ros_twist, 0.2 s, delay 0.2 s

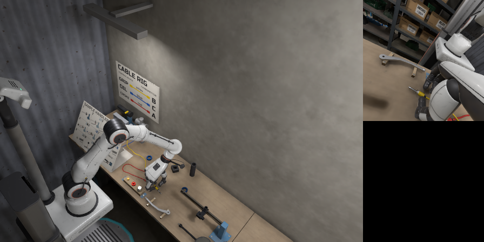R 443 -185 11, -3 -7 -100, -98 20 1, 11, tips 24 43 155, 25 89 157, 9 62 105, -14 57 94, -30 55 85. Base. Camera -222 -851 1439, 58 46 -68, 67 -74 8

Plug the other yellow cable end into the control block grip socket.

twist: {linear: {x: 0.000, y: -0.001, z: -0.011}, angular: {x: 0.00, y: 0.00, z: 0.00}}
gripper: {position: 0.011}
thumb: {thumb_x: 0.000, thumb_y: 0.000, thumb_z: 0.000}
index: {index_x: 0.000, index_y: 0.000, index_z: 0.000}
middle: {middle_x: 0.000, middle_y: 0.000, middle_z: 0.000}
ring: {ring_x: 0.000, ring_y: 0.000, ring_z: 0.000}
little: {little_x: 0.000, little_y: 0.000, little_z: 0.000}
cmd_vel: {linear: {x: 0.000, y: 0.000}, angular: {z: 0.00}}
